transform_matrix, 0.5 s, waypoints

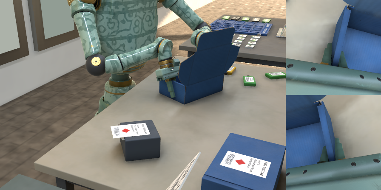R 456 -51 25, 39 -1 -92, -3 -100 0, 9. L 464 189 26, 41 -1 -91, -3 -100 0, 10. Base. Camera 1363 -1012 589, -70 60 -40, 65 76 0
right matrix: 0.918 -0.030 0.395 0.456 -0.028 -1.000 -0.011 -0.051 0.395 0.000 -0.919 0.025; gripper: 0.009
left matrix: 0.912 -0.025 0.408 0.464 -0.021 -1.000 -0.014 0.189 0.409 0.004 -0.913 0.026; gripper: 0.010
base: 0.000 0.000 0.000

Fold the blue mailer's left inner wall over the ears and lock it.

right matrix: 0.916 -0.023 0.401 0.457 -0.021 -1.000 -0.007 -0.051 0.401 -0.002 -0.916 0.024; gripper: 0.007
left matrix: 0.917 -0.020 0.398 0.465 -0.017 -1.000 -0.013 0.189 0.398 0.005 -0.917 0.016; gripper: 0.007
